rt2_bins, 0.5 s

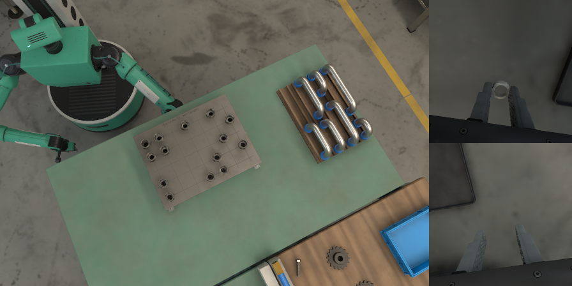R 417 -173 151, 0 -1 -100, 0 -100 1, 42. L 471 275 59, 0 -1 -100, -1 -100 1, 24. Base. Camera 915 710 2081, -24 1 -97, 8 100 -1

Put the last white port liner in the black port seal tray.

0 128 128 128 128 128 128 157 160 36 131 128 128 128 213 128 128 128
